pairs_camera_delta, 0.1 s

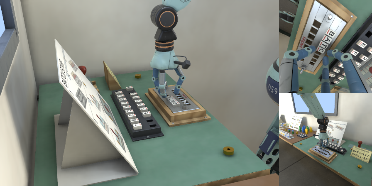R 87 -3 1112, 4 93 38, -97 13 -22, 28, tips 0 -39 147, 11 7 147, -12 7 147. Base. Camera 1307, -5 -92 -38

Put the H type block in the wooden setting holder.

position x=-24 y=-10 z=-13 grip=+1 thumb thumb_x=+0 thumb_y=+1 thumb_z=+0 index index_x=+0 index_y=+0 index_z=+0 middle middle_x=+0 middle_y=+0 middle_z=+0
